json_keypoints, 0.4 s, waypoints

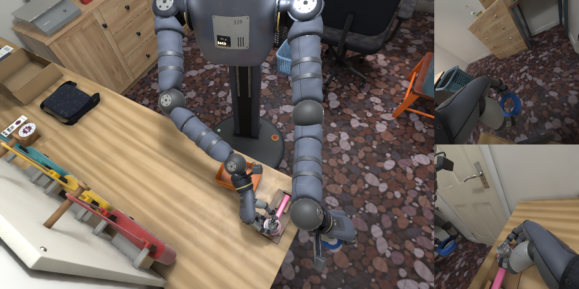R 652 221 51, 17 78 -60, 98 -21 0, 18, tips 15 22 124, 15 65 125, 7 45 63, -11 43 56, -22 42 51. L 665 392 81, 0 0 -100, 21 -98 0, 47, tips 15 -15 124, 24 -77 125, 6 -78 125, -10 -43 56, -22 -42 51. Base. Camera 866 192 871, -49 -22 -84, -23 97 -12
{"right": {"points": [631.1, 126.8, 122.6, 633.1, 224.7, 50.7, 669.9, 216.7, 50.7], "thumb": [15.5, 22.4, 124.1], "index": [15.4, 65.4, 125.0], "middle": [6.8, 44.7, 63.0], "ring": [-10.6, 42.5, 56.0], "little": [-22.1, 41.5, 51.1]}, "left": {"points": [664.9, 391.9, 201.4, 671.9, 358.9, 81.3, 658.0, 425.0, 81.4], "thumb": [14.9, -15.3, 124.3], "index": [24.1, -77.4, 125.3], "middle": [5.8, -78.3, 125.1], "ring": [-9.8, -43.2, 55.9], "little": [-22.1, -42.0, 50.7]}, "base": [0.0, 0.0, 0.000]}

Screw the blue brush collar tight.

{"right": {"points": [626.7, 111.3, 136.0, 623.7, 210.2, 64.0, 670.4, 200.1, 64.0], "thumb": [15.4, 13.6, 124.1], "index": [15.2, 76.1, 125.0], "middle": [6.8, 44.2, 65.4], "ring": [-10.7, 42.6, 57.4], "little": [-21.3, 40.7, 51.9]}, "left": {"points": [665.3, 392.1, 201.2, 670.6, 366.4, 81.2, 659.8, 417.8, 81.2], "thumb": [16.1, -38.4, 119.3], "index": [22.7, -65.7, 123.2], "middle": [5.9, -67.3, 122.1], "ring": [-9.9, -43.4, 55.8], "little": [-21.8, -42.1, 50.5]}, "base": [-0.1, 0.0, 0.000]}
